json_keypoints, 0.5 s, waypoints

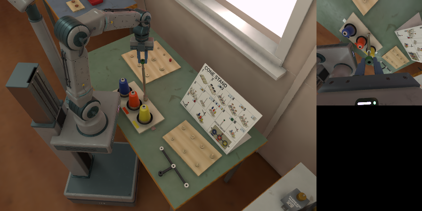R 310 260 355, 0 -21 -98, 100 0 0, 23. Base. Camera 444 -636 1236, -4 58 -82, 100 6 0
{"arm": {"points": [310.7, 285.0, 472.1, 288.9, 259.5, 354.9, 331.8, 259.6, 354.8]}, "base": [0.0, 0.0, 0.000]}

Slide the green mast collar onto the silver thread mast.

{"arm": {"points": [310.8, 285.3, 456.9, 300.4, 259.9, 339.7, 320.4, 259.9, 339.6]}, "base": [0.1, 0.0, 0.000]}
